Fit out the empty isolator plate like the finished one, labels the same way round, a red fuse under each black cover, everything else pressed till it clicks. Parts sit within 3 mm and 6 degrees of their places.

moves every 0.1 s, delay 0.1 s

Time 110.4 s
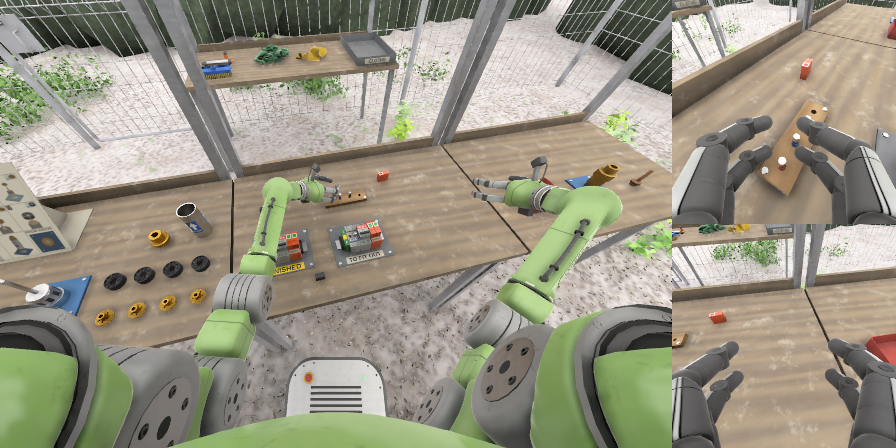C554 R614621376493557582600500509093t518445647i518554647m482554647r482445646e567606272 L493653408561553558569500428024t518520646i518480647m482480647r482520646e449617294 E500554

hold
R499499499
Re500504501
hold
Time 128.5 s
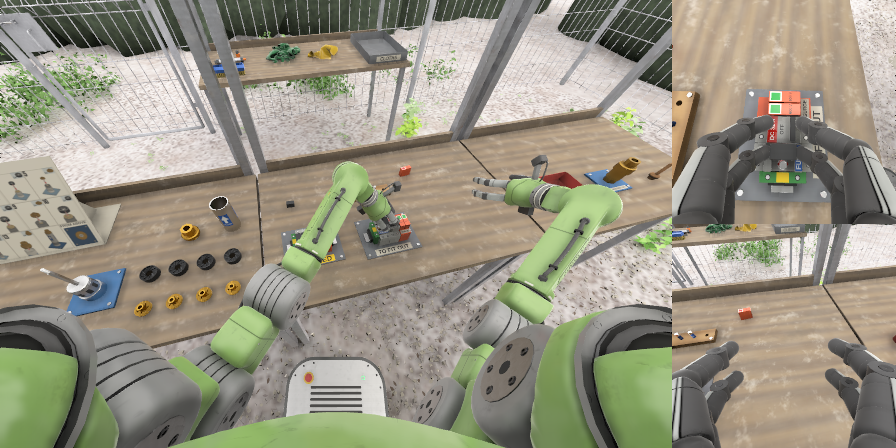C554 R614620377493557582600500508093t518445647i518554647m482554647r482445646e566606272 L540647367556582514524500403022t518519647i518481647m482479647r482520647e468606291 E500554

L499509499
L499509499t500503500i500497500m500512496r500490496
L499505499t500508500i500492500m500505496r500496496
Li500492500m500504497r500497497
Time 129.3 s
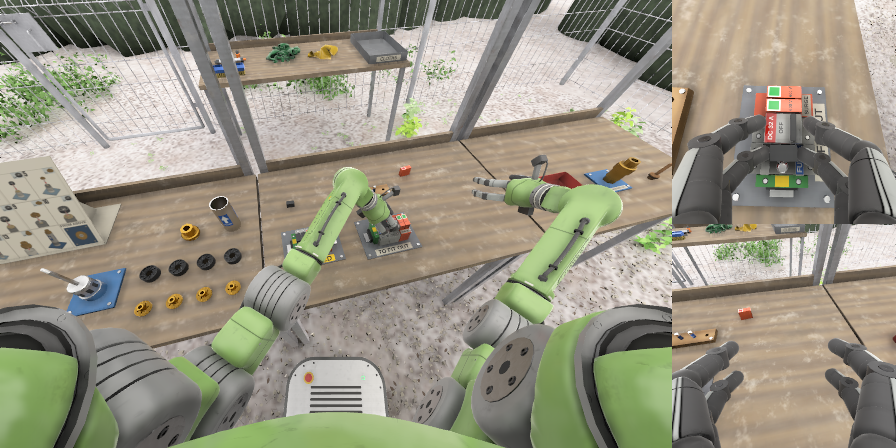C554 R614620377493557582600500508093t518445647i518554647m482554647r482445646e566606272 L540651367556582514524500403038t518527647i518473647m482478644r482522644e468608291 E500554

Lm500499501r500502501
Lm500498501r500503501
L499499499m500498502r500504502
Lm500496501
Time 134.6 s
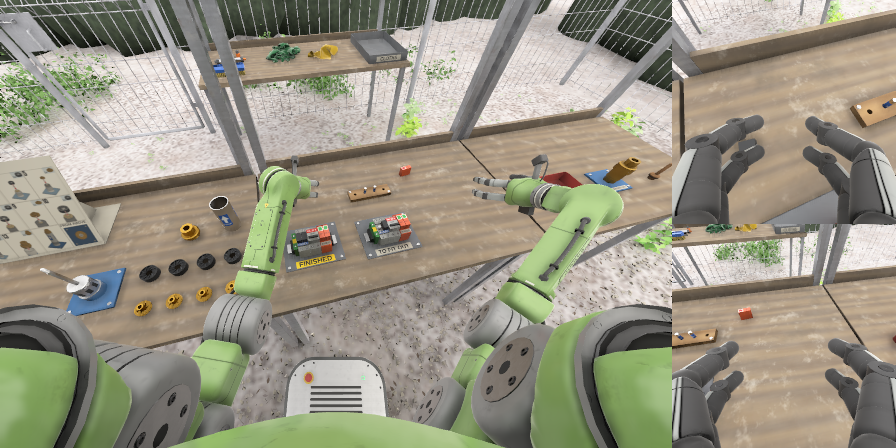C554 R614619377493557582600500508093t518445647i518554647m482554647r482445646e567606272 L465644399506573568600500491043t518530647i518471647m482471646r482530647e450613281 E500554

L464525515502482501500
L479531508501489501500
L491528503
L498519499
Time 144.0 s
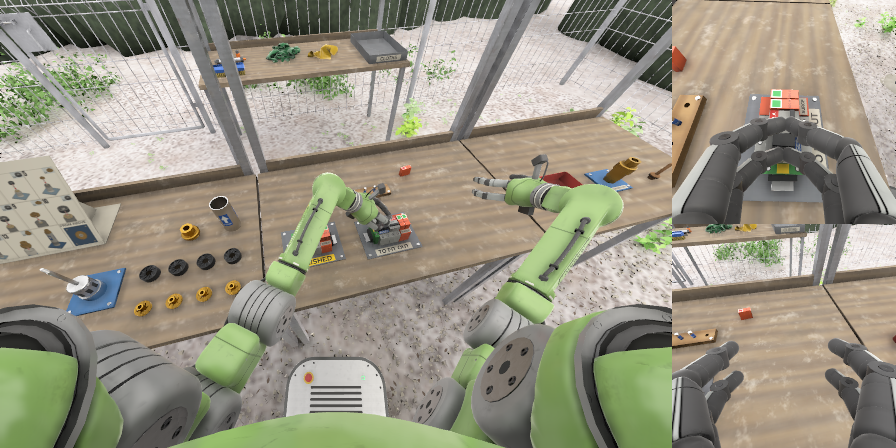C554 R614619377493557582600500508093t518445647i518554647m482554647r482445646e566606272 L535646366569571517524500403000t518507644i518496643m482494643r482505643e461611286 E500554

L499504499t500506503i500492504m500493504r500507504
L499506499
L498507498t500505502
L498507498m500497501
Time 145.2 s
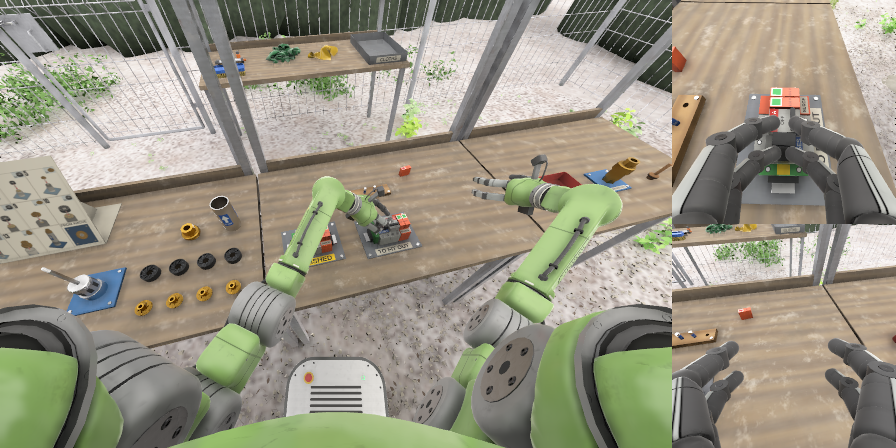C554 R614619377493557582600500508093t518445647i518554647m482554647r482445646e567606273 L535648367570569518523501403008t518512647i518488647m482490645r482510645e461613286 E500554

Lm500494503r500508504
L498509497499500501500
L499501499500500500500m500493504r500509504
L496494500500499499500
L492487502500497498500r500510504
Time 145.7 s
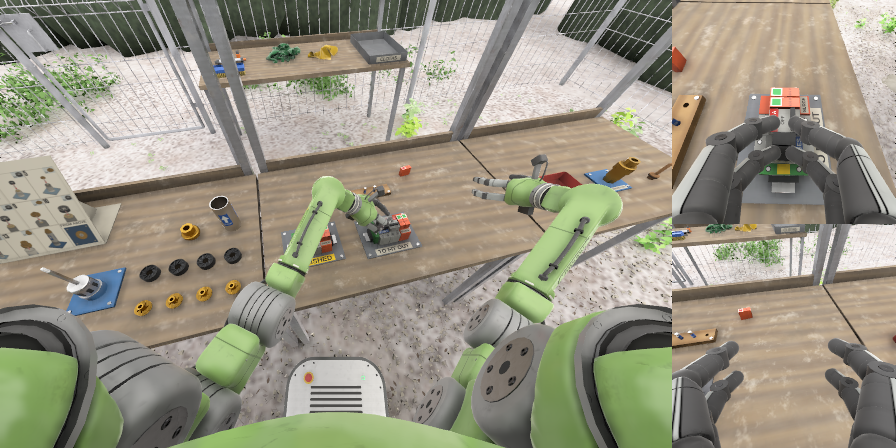C554 R614620377493557582600500508093t518445647i518554647m482554647r482445646e566606272 L535647367570569518524501403008t518512646i518488647m482486648r482515648e460612285 E500554

L480481505501493497500m500499500r500502501
L468478509502488496500m500503498r500496498
L458477512502483495500m500504498r500494498
L453476515503481494500r500495498
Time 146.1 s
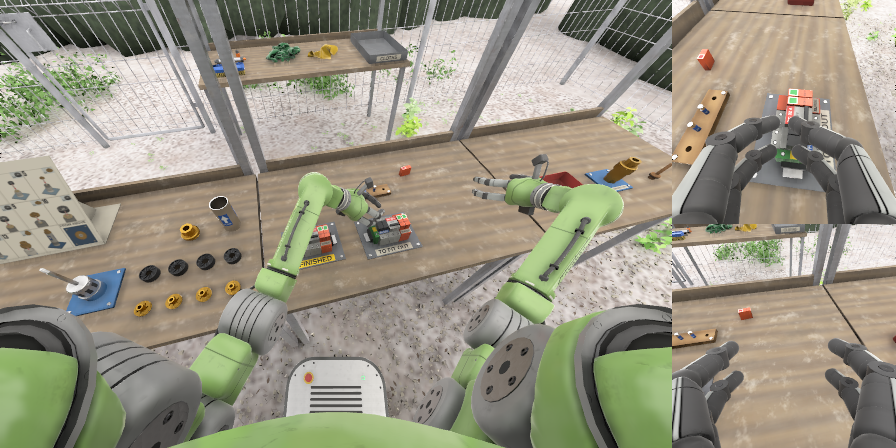C554 R614619377493557582600500508093t518445647i518554647m482554647r482445646e566606272 L525640370570566528536502407008t518512647i518488647m482486648r482516648e457612282 E500554

L454477516503481494500m500502499
L458479515503483495500
L467483512502486496500
L476487508502490498500
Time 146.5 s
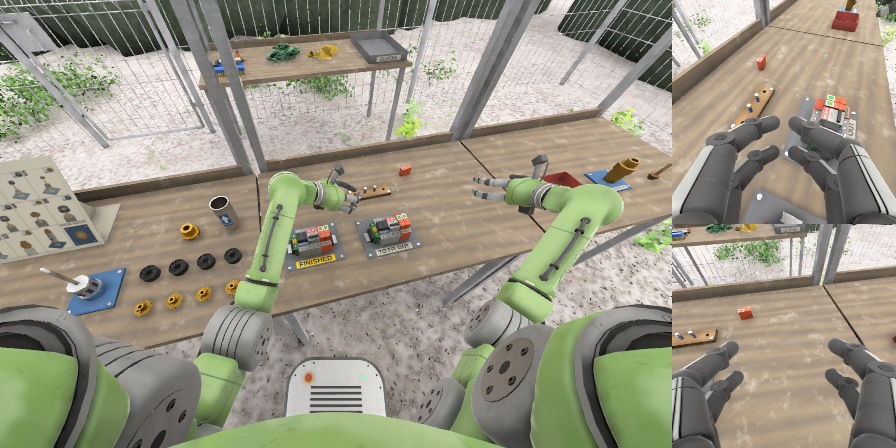C554 R614619377493557582600500508093t518445647i518554647m482554647r482445646e567606272 L508631378565559548558501419008t518512647i518488647m482488647r482513647e451613275 E500554

L486492504502494499500
hold
hold
hold
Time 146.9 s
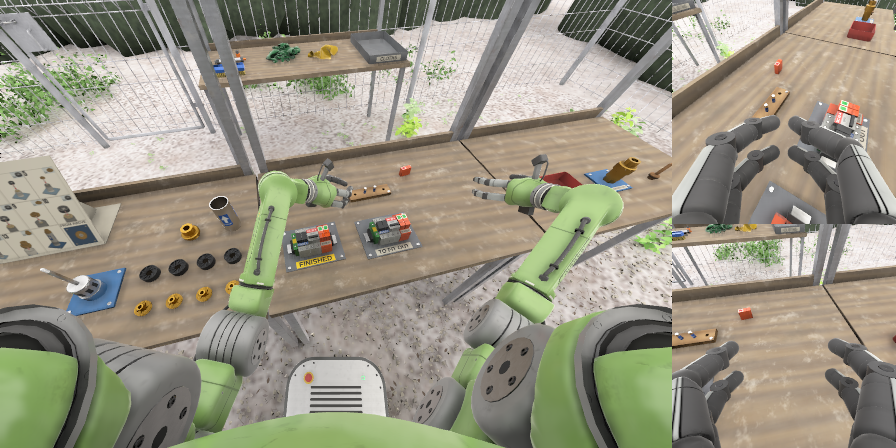C554 R614619377493557582600500508093t518445647i518554647m482554647r482445646e567606272 L503628380562557553564501423008t518512647i518488647m482488647r482512647e450613273 E500554

hold
hold
hold
hold
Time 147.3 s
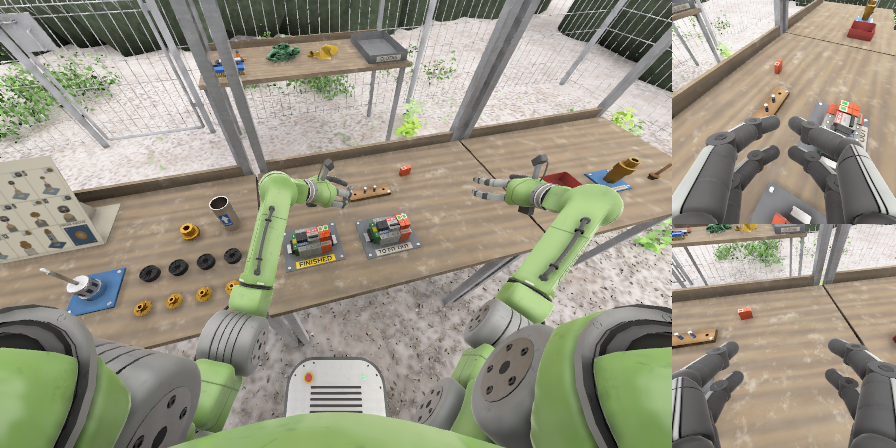C554 R614619377493557582600500508093t518445647i518554647m482554647r482445646e567606272 L503628380562557553564501423008t518512647i518488647m482488647r482512647e450613273 E500554

hold
hold
hold
hold
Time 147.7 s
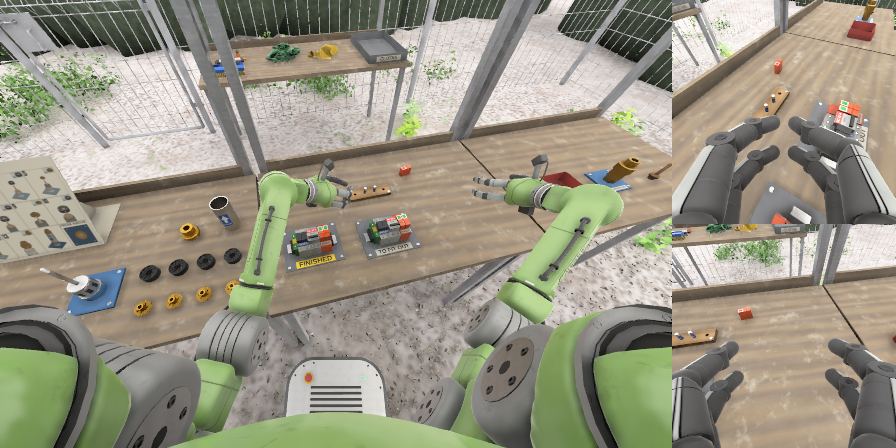C554 R614619377494557582600500508093t518445647i518554647m482554647r482445646e567606272 L503628380562557553564501423008t518512647i518488647m482488647r482512647e450613273 E500554

done
